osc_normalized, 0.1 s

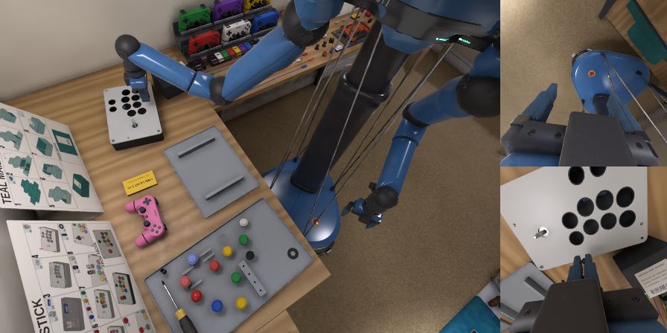R 205 -713 899, 0 -1 -100, -78 -62 0, 8. L 180 216 710, 0 0 -100, 0 -100 0, 94. Base. Camera 709 -83 1734, -45 -15 -88, -45 89 8

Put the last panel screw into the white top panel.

[-0.147, -0.081, -0.005, 0.000, 0.000, 0.000, 1.00, 0.000, 0.000, 0.000, 0.000, 0.000, 0.000, -1.00, 0.000, 0.000, 0.000]
